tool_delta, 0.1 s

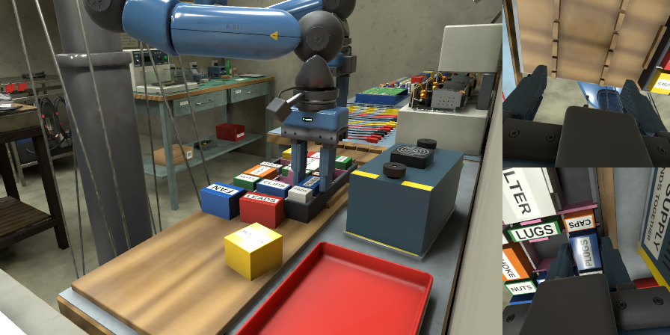R 97 222 549, 0 100 0, 82 0 -57, 37. L 190 150 835, 0 100 0, -57 0 -82, 94. Base. Camera 281, -1 34 94, 100 3 0

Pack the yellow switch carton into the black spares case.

R497500481500500501508 L500500500 B500500500
